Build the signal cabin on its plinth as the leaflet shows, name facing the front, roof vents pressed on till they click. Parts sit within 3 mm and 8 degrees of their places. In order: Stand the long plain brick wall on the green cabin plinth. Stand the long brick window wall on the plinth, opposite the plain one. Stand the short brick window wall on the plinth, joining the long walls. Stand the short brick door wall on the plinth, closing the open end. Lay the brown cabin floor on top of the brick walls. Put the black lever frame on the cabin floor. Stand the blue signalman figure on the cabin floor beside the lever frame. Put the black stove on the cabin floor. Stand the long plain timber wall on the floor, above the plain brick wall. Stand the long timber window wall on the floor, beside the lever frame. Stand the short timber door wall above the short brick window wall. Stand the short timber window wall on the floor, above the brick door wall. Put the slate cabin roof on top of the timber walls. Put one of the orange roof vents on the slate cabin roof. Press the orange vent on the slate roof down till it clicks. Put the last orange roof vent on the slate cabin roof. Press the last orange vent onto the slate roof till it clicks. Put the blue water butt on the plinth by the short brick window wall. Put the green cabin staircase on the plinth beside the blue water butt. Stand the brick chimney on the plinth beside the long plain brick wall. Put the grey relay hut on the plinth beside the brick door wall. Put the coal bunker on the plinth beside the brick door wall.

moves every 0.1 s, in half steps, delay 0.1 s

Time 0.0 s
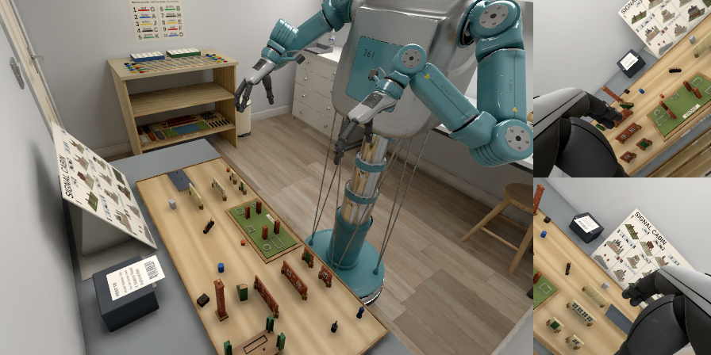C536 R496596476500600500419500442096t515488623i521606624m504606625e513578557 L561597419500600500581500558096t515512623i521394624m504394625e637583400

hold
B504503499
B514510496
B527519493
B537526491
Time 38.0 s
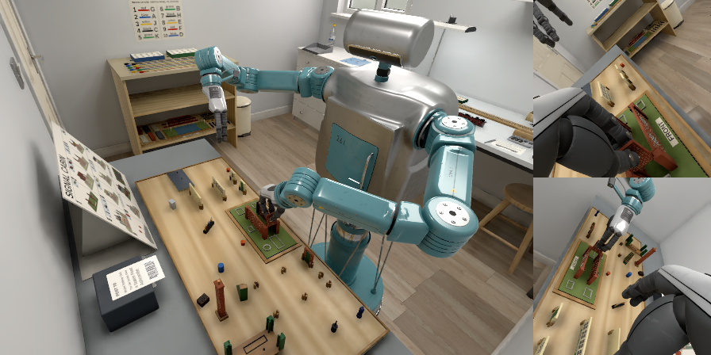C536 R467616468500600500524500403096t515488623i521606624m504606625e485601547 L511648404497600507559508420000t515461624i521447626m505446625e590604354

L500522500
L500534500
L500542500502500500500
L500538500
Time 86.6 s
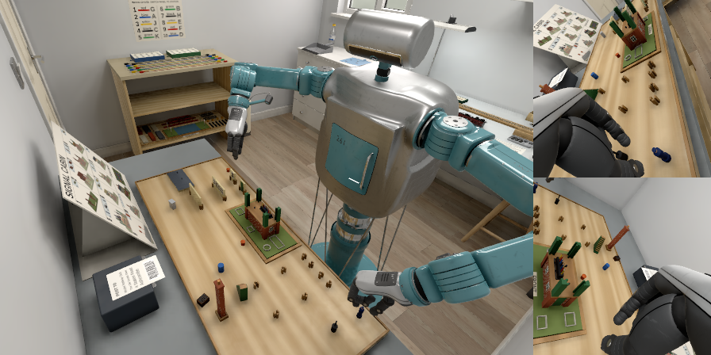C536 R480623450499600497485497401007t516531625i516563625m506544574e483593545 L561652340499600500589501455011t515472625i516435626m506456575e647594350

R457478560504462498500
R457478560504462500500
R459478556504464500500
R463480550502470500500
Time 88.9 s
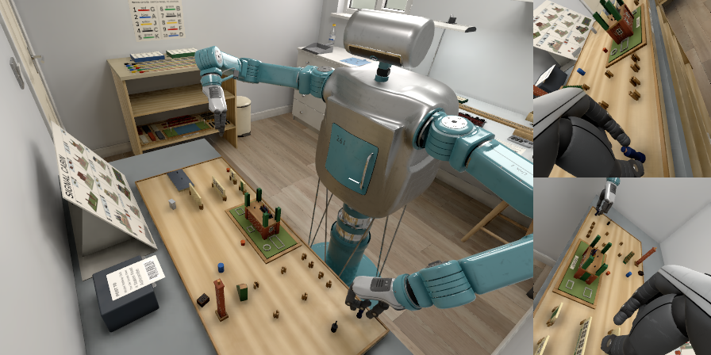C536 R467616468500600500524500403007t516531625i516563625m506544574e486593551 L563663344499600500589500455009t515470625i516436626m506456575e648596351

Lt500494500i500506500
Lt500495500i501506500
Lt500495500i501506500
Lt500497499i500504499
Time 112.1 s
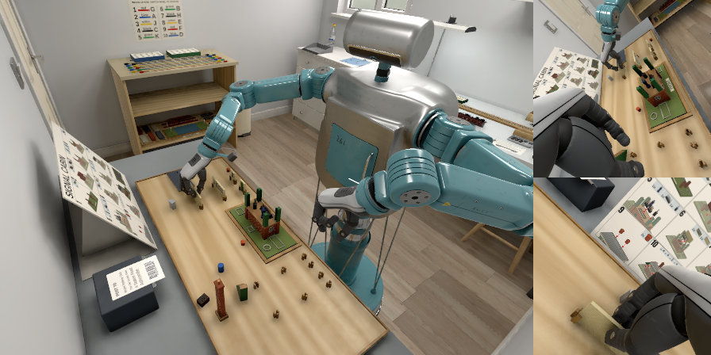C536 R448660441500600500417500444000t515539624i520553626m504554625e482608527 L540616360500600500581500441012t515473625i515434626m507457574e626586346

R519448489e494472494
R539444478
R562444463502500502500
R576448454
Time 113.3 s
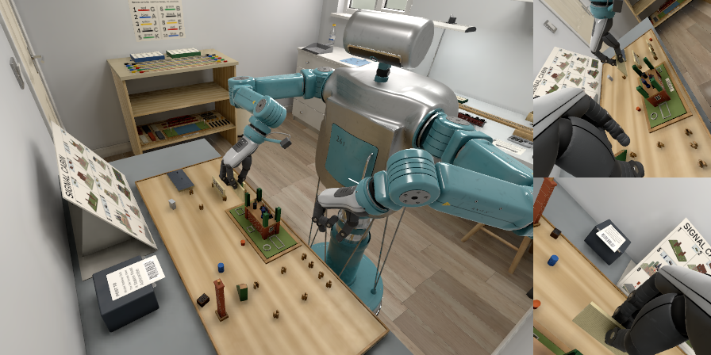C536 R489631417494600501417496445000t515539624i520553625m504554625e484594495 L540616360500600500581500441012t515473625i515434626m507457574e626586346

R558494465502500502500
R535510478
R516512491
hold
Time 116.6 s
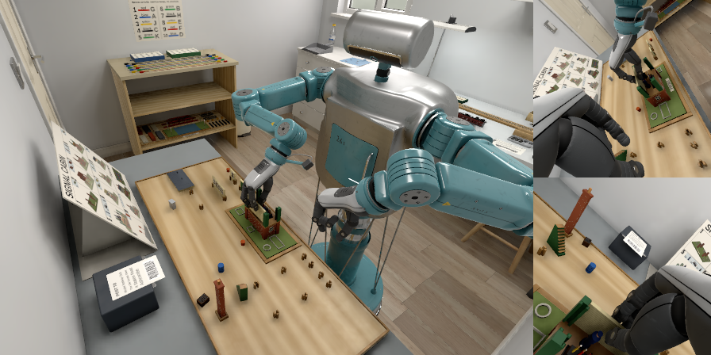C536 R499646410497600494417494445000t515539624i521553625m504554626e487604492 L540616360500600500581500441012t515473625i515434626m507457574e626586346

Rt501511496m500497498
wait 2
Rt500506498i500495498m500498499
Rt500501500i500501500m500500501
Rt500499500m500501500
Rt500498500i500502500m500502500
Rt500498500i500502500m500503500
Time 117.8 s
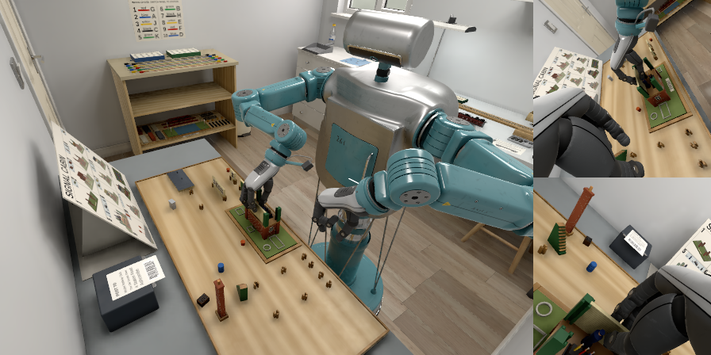C536 R499646410497600494417494445011t515533624i521559625m504560625e487604492 L540616360500600500581500441012t515473625i515434626m507457574e626586346

hold
R500492500
R500478500
R500468500
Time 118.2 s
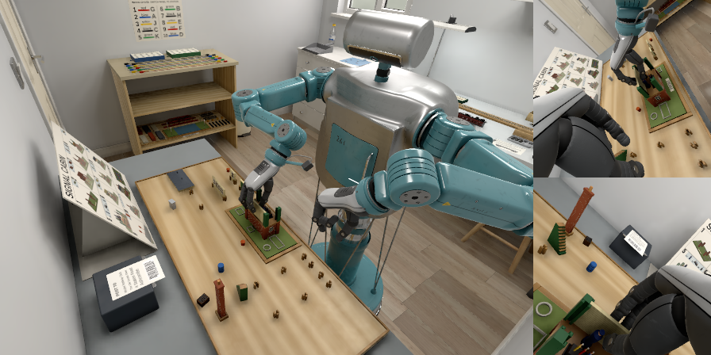C536 R499645410497600494417494445013t515533624i521561626m504561625e487603492 L540616360500600500581500441012t515473625i515434626m507457574e626586346

R500468500
R500476500
R500488500
hold
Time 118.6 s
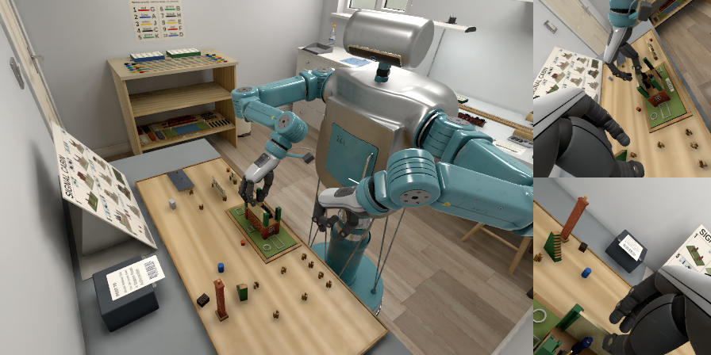C536 R499639410497600494417494445014t515533624i521561626m504561625e487601491 L540616360500600500581500441012t515473625i515434626m507457574e626586346

hold
hold
R489492511t500499500i500501500m500501500e493488512
R479484527
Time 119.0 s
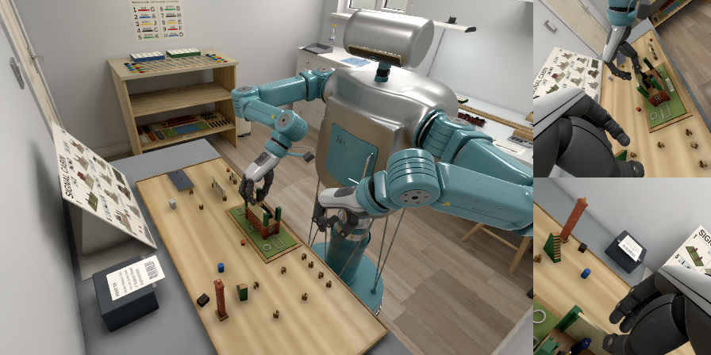C536 R499638411497600494417494445014t515533624i521561626m504561625e486600492 L540616360500600500581500441012t515473625i515434626m507457574e626586346

R459486550502500500500
R447498567504500498500
R438506577
R436510581504500498500e483502595
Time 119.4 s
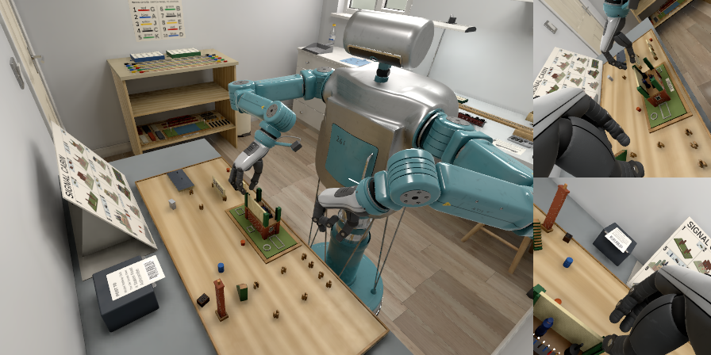C536 R489637424497600496417495445015t515532624i521562626m504562625e482600507 L540616360500600500581500441012t515473625i515434626m507457574e626586346

R436510581504500498500e487496601
R436512581504500498500e495498598
R436514581504500498500e501500596
R436516579504500496500
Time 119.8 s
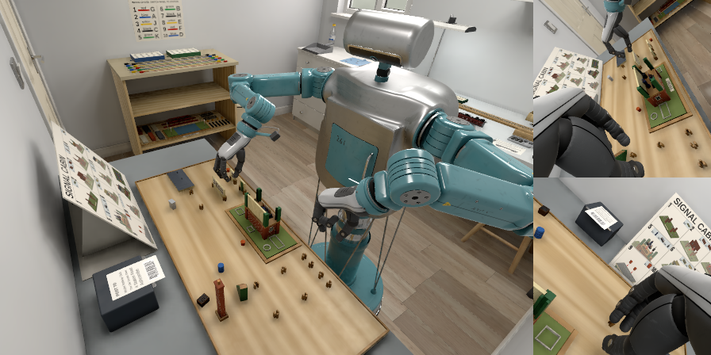C536 R475640441498600498417498445015t515532624i521562626m504562625e480599527 L540616360499600500581500441012t515473625i515434626m507457574e626586346

R440524575 L500500500
R447532567
R464536546502500500500
R481534523
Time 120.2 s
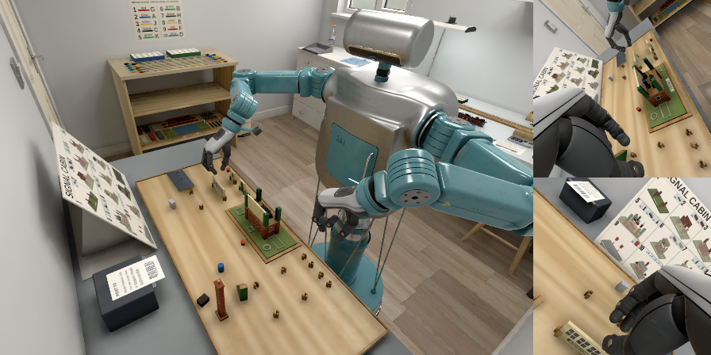C536 R464646455500600500417500445015t515532624i521562626m504562625e483601542 L540616360500600500581500441012t515473625i515434626m507457574e626586346

R494522508
hold
hold
R500500500
hold
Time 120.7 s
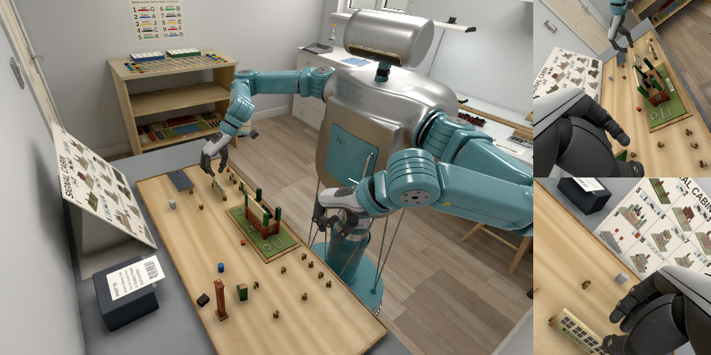C536 R464648456500600500417500445015t515532624i521562626m504562625e484602543 L540616360500600500581500441012t515473625i515434626m507457574e626586346

R502506496
R506516490
R509528486
R509538484
R507540488
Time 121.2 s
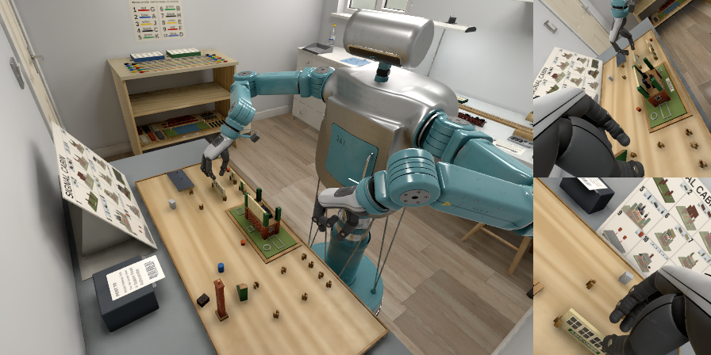C536 R465653454500600500417500445015t515532624i521562626m504562625e483605541 L540616360500600500581500441012t515473625i515434626m507457574e626586346

R504536494e500510494
R502524500
R500510500
hold
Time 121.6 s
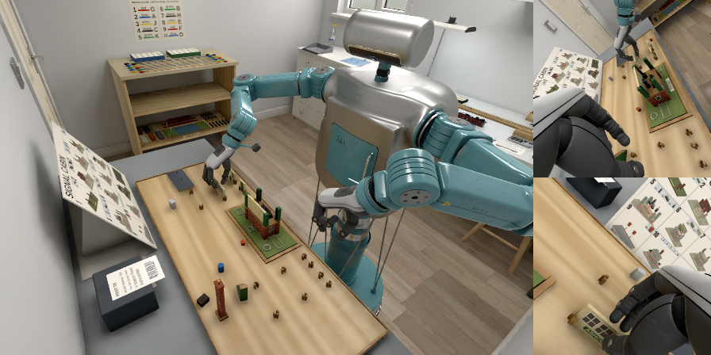C536 R466659453500600500417500445015t515532624i521562626m504562625e483606540 L540616360500600500581500441012t515473625i515434626m507457574e626586346

hold
Rt500505500i500494500m500494500
hold
Ri500494500m500494500
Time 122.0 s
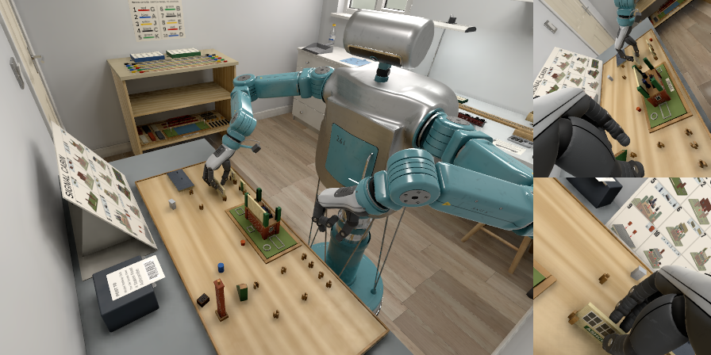C536 R466659453500600500417500445008t515535624i521558626m504558626e483606540 L540616360500600500581500441012t515473625i515434626m507457574e626586346

Rt500504500i500494499m500494499
Rt500504500i500494499m500494499
Rt500502500i500495500
Rt501503498i499498499m501500499
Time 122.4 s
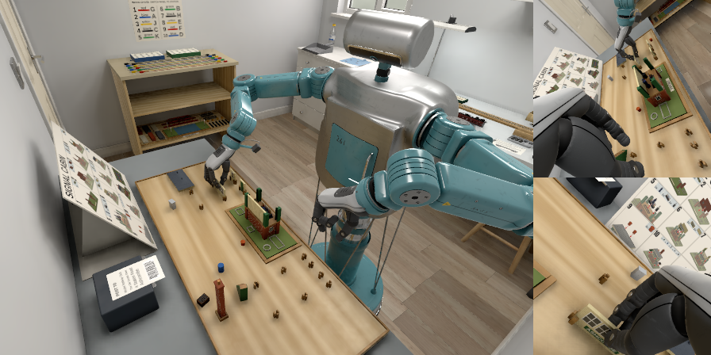C536 R465659453500600500417500445001t515537625i522553626m503553626e483606540 L540616360500600500581500441012t515473625i515434626m507457574e626586346

Rt501508497i499496498m501499499
Ri499495497
Ri500497498m500498499
Ri500498498
Ri500498498
Ri500498498
R502496500i500498498
R502480500i500498498m500499500
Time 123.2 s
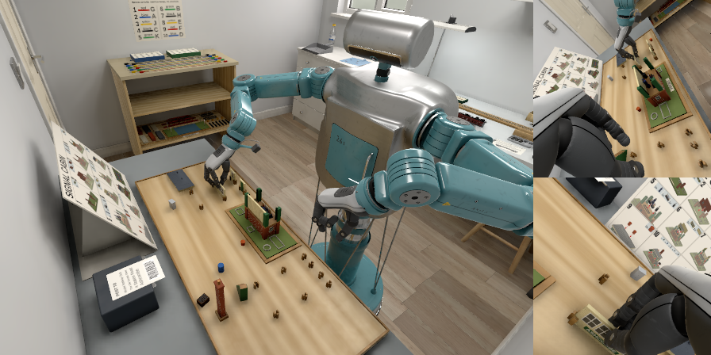C536 R465659453500600500417500445000t515537624i521552626m504553625e483606540 L540616360500600500581500441012t515473625i515434626m507457574e626586346

R502458500i499497498
R506432496i499497498
R513418489t501507498i500498498
R531414472
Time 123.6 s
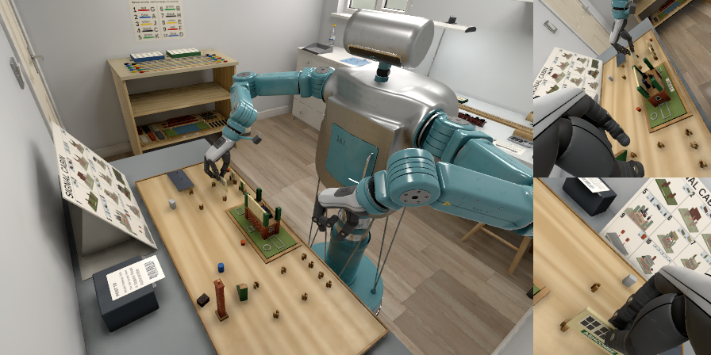C536 R467647452500600500417499445000t514537624i521551626m504554625e482602539 L540616360500600500581500441012t515473625i515434626m507457574e626586346

R550416458502500502500e485462445
R567430443502498504500e486464423
R575448436502500504500e490472409
R579460432e499478396
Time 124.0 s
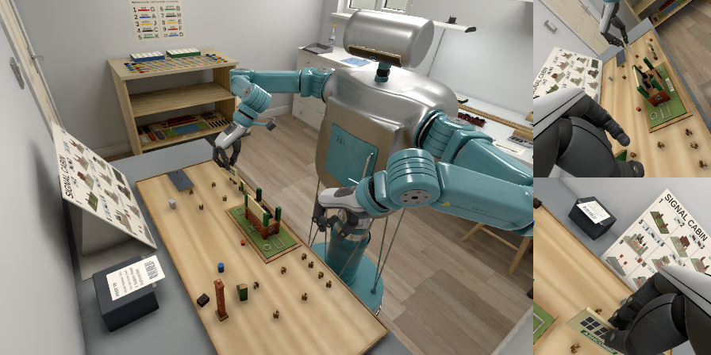C536 R479632441497600501417498444000t514537624i521551626m504554626e480595524 L540616360500600500581500441012t515473625i515434626m507457574e626586346

R582464430500500502500e505476396
R584466428500498504500
R584470430502500504500e523464391
R584482430502500504500e531454397
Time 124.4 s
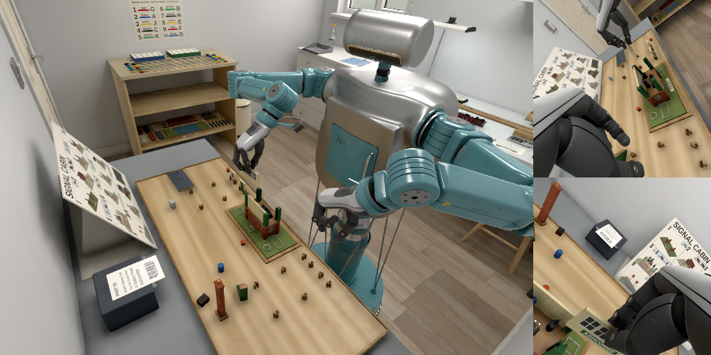C536 R497625426495600501417497444000t514537624i521551626m504554626e482589502 L540616360500600500581500441012t515473625i515434626m507457574e626586346

R577500436e536448412
R552520457e527472443
R525530477
R508524492
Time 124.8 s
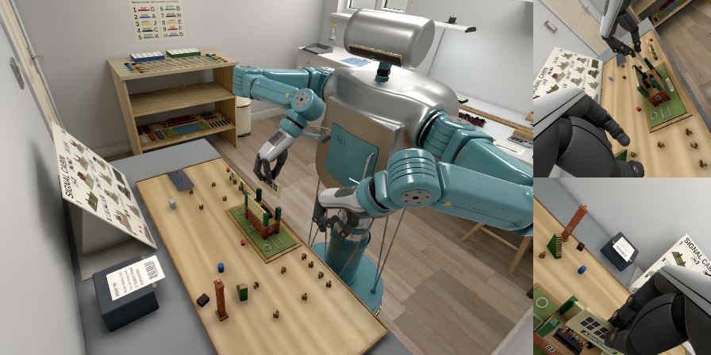C536 R508628416494600502417496444000t514537624i521551626m504554626e488583488 L540616360500600500581500441012t515473625i515434626m507457574e626586346

R502510498
hold
R500500500500500502500
hold
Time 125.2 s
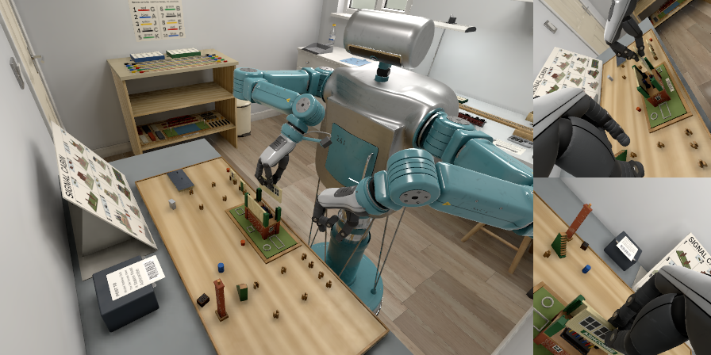C536 R509629416493600502417495444000t514537624i521551626m504554626e488584488 L540616360500600500581500441012t515473625i515434626m507457574e626586346

hold
R498502500502506502500e502490496
R498506500502512504500e509484486
R498506498504514506500
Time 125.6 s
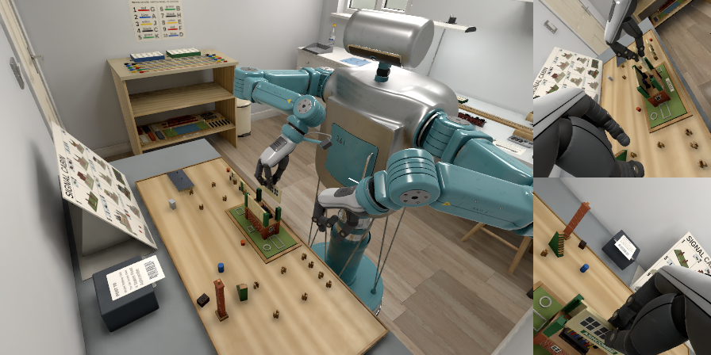C536 R508630416492600503415494448000t514537624i521551626m504554626e489583486 L540616360500600500581500441012t515473625i515434626m507457574e626586346

R498506498504512506500e513484481
R498506498
R500508500t503507498i500499498
R500508500
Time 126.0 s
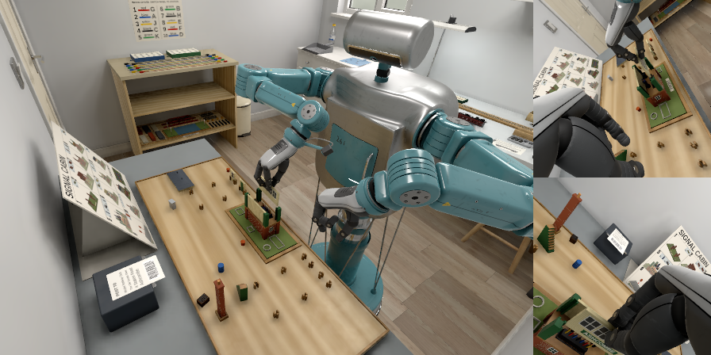C536 R508631416489599505412493452001t515537624i521552626m504554626e491581484 L540616360500600500581500441012t515473625i515434626m507457574e626586346

R500508500
R502506498t501508498i499495498m500497499
hold
R500502500498502498500
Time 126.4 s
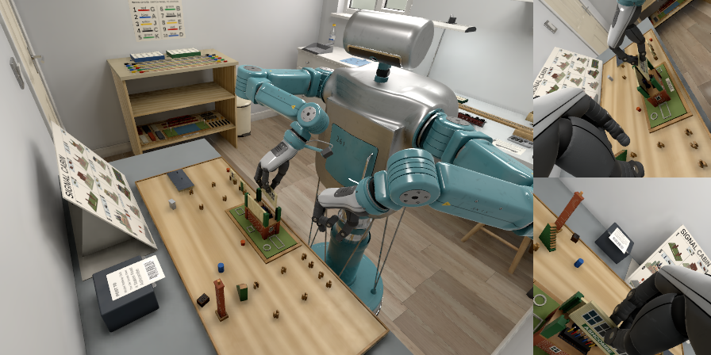C536 R508632416489599505412493452000t516539624i521554626m504554626e491582484 L540616360500600500581500441012t515473625i515434626m507457574e626586346

R498504502494502496500
R498508504494500496500
R498508504
R498506502498500498500
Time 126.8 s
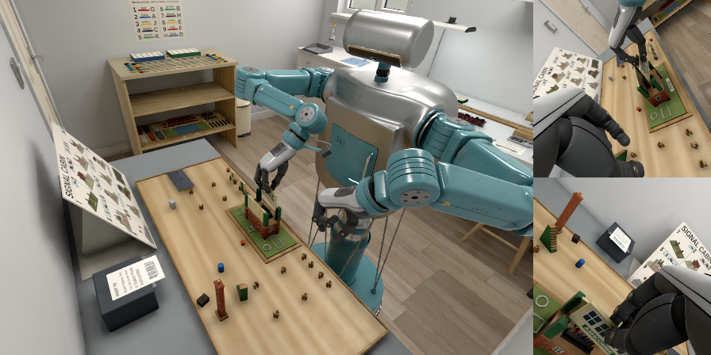C536 R508633416492600502412493453000t516539624i521554626m504554626e489583485 L540616360500600500581500441012t515473625i515434626m507457574e626586346

hold
hold
hold
R500486500
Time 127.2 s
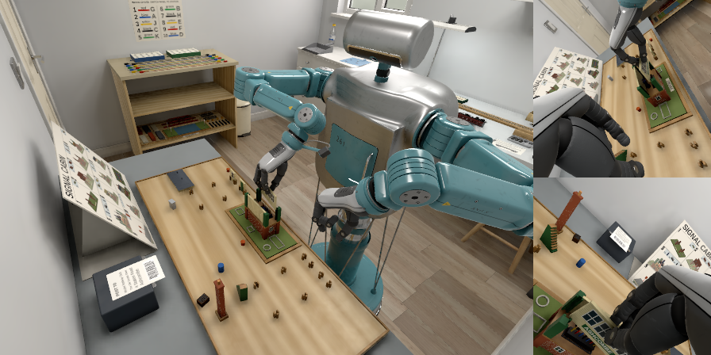C536 R508634416492600501412494453000t516539624i521554626m504553626e489584486 L540616360500600500581500441012t515473625i515434626m507457574e626586346

R500474500
R500474500504494500500
R498482498506490498500
R498490496510484496500
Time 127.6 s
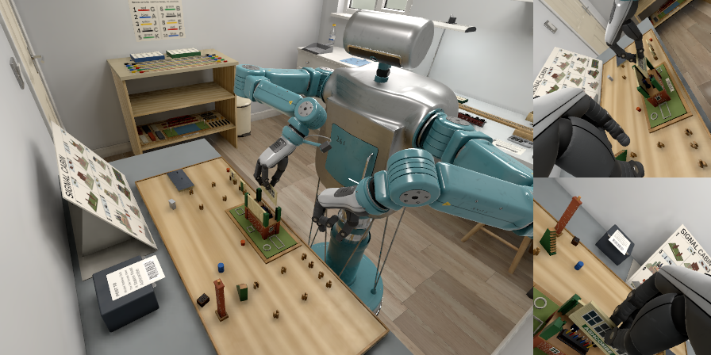C536 R508629416493600503414495450000t516539624i521554626m504553626e489581486 L540616360500600500581500441012t515473625i515434626m507457574e626586346

R498496496514480495500
R498498496512482497500e500490504
R498500498508486496500t500507498i500494498
R500500500504492498500
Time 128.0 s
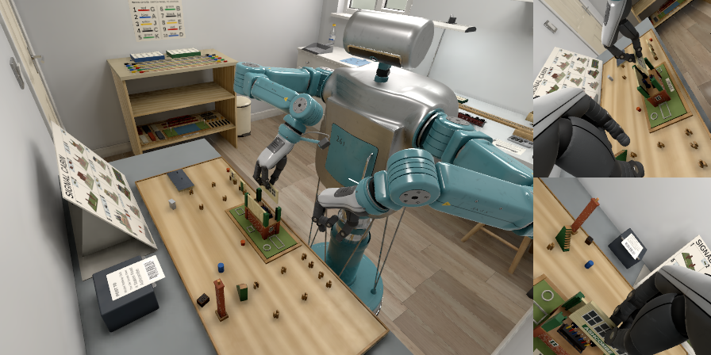C536 R507629416495599511421502439000t516538624i521553626m504554626e489580487 L540616360500600500581500441012t515473625i515434626m507457574e626586346

hold
hold
R502502500498502504500
R504506502496504510500
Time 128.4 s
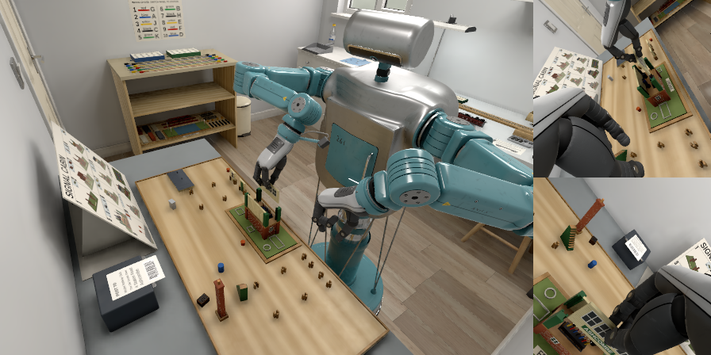C536 R507629416494599511421502439000t515538624i522553626m504554626e489580487 L540616360500600500581500441012t515473625i515434626m507457574e626586346

R504508504495506512500
R504508504498506510500
R502508502
R500508500
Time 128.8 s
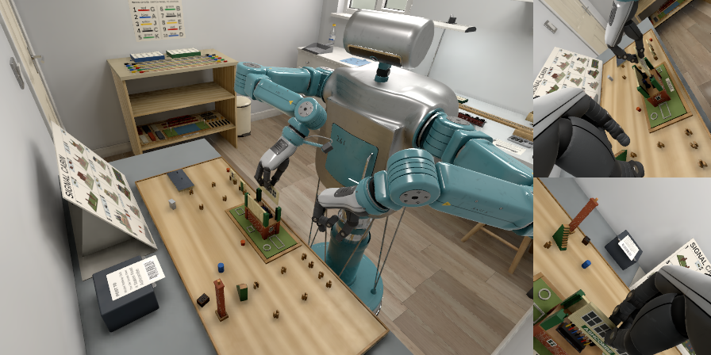C536 R508630416488599509419495442000t515538624i522553626m504554626e490580485 L540616360500600500581500441012t515473625i515434626m507457574e626586346

R500508500500500500500
R500508500
R502506498
hold
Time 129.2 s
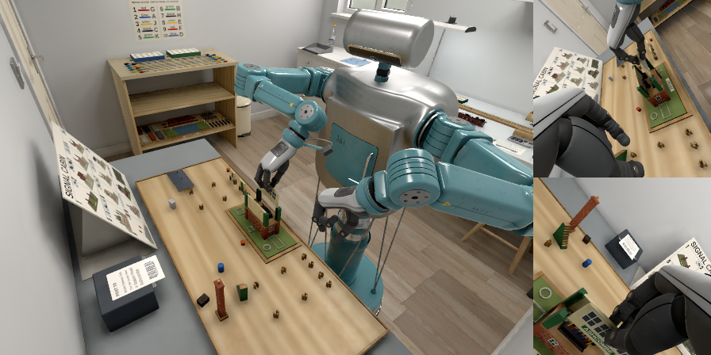C536 R508632416488599509419495442000t515538624i522553626m504554626e490581485 L540616360500600500581500441012t515473625i515434626m507457574e626586346

R500502500496500498500
R498504502494500496500
R498508504494500496500
R498510504496500498500
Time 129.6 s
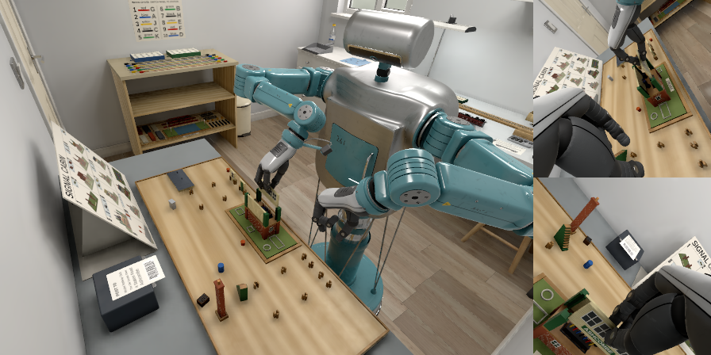C536 R508633416490599506419495442000t515538624i522553626m504554626e489582487 L540616360500600500581500441012t515473625i515434626m507457574e626586346

hold
hold
hold
R498486502
R498472502498500498500
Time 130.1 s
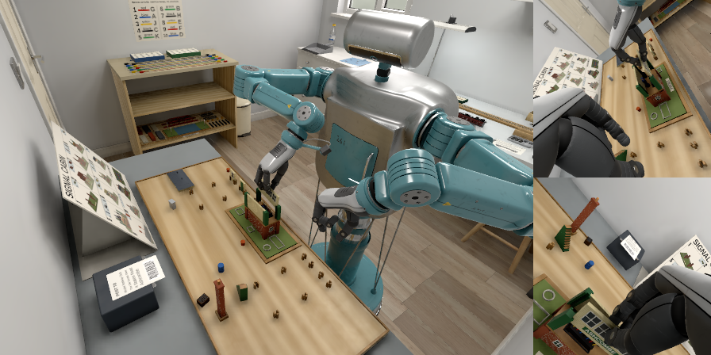C536 R508633416490599505419495442000t515538624i522553626m504554626e489582487 L540616360500600500581500441012t515473625i515434626m507457574e626586346

R498470504494500496500
R500478506490498496500
R500488508486498493500
R500496506486500493500e489500525
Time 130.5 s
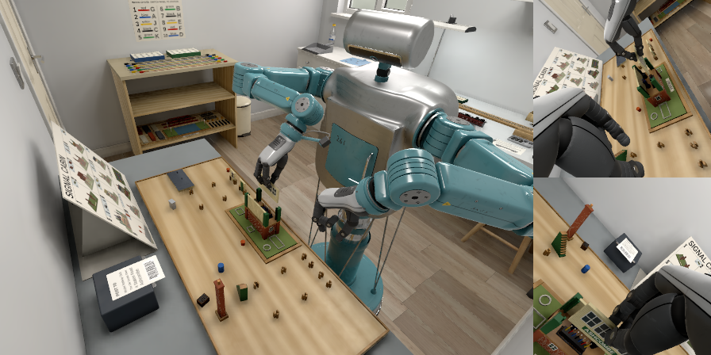C536 R508628417493600500419494441000t515538624i522553626m504554626e487581492 L540616360500600500581500441012t515473625i515434626m507457574e626586346

R500500504492500496500
hold
Rt499507498
hold
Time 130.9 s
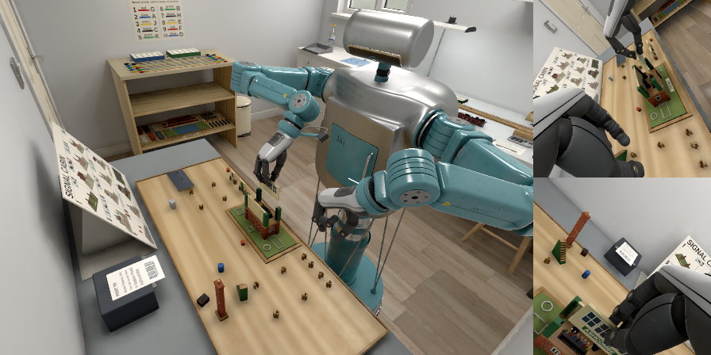C536 R508628418495600495419493442000t515538624i522553626m504554626e486581494 L540616360500600500581500441012t515473625i515434626m507457574e626586346

hold
R500506496504500502500
R502510492510502504500
R502512490514504507500
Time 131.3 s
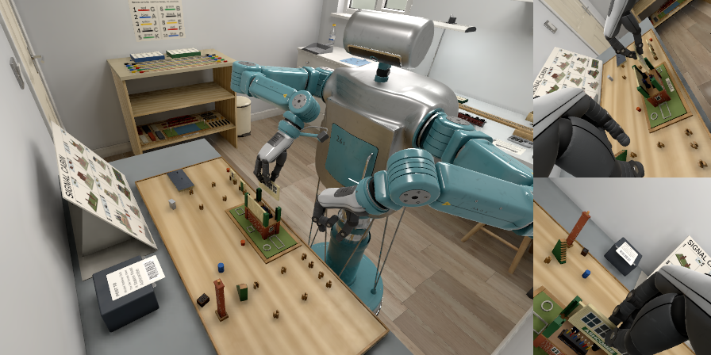C536 R508629417494600497419493442000t515538624i522553626m504554626e487581491 L540616360500600500581500441012t515473625i515434626m507457574e626586346

R502512492512504507500
R500510496
R500508498502500502500
R500508500
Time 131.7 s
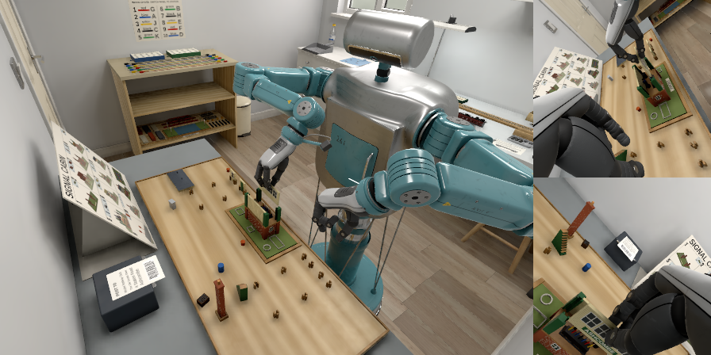C536 R508631416491600504418495443000t515538624i522553626m504554626e489581488 L540616360500600500581500441012t515473625i515434626m507457574e626586346

R500508500
R500506498
R502504498
R502504500498500498500
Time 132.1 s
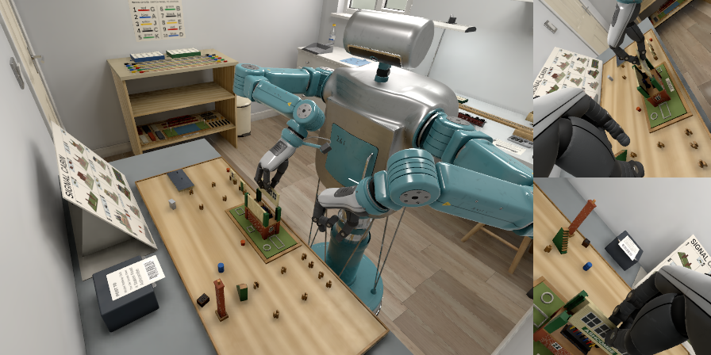C536 R508632416491599504418494443000t515538624i522553626m504554626e489582487 L540616360500600500581500441012t515473625i515434626m507457574e626586346

R500504502494500496500
R496506504494500496500
R496508504494500496500t500507498i499495498m500496498
hold
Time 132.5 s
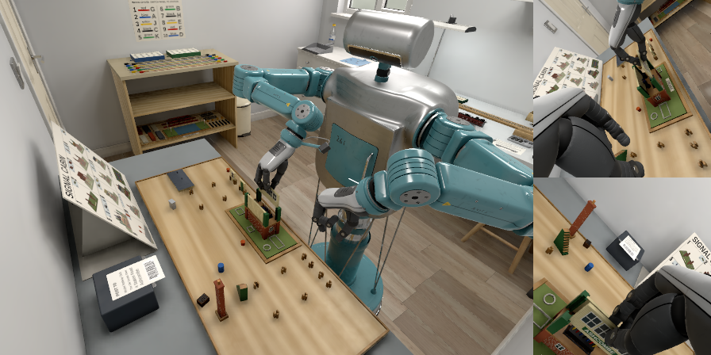C536 R508633416493600501418495443000t515538624i522553626m504554626e487583489 L540616360500600500581500441012t515473625i515434626m507457574e626586346

hold
hold
R500514500
R500530500
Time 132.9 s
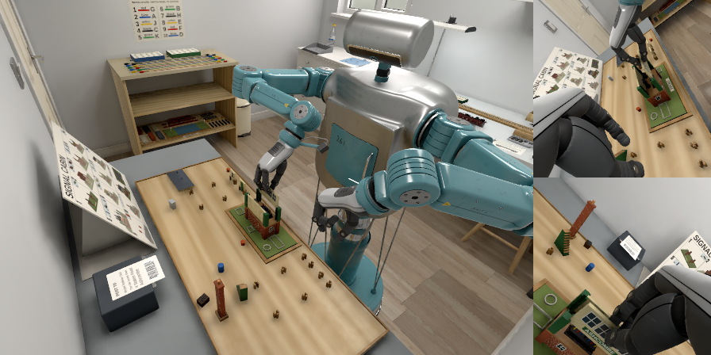C536 R508634416494600499418495443000t515538624i521553625m503553626e487584490 L540616360500600500581500441012t515473625i515434626m507457574e626586346

R500540500
R500538500
R500534500
R500524500
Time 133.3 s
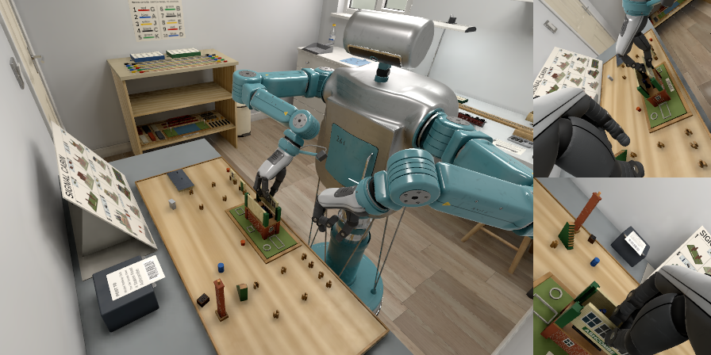C536 R508642416494600500418495443000t515538624i521553625m503553626e487589489 L540616360500600500581500441012t515473625i515434626m507457574e626586346

R500512500
R500504500
hold
hold
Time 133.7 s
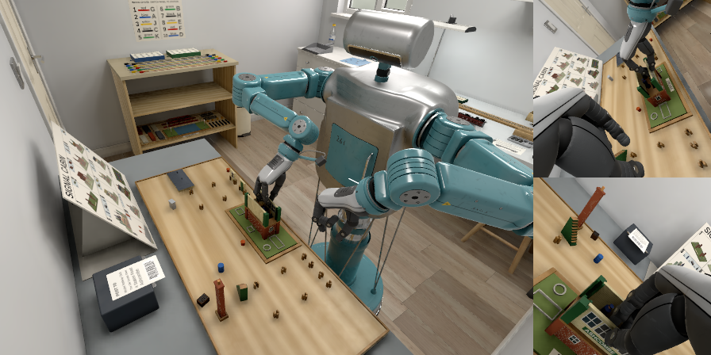C536 R508644416494600499418495443000t515538624i521553625m503553626e487590489 L540616360500600500581500441012t515473625i515434626m507457574e626586346

Rt500504499i500498499m500498499
Rt501500500i500500501m500500501
Rt500499500i500501500m500501500
Rt500498500i500501500m500502500
Rt500498500i500503499m500502499
Rt500497500m500503500
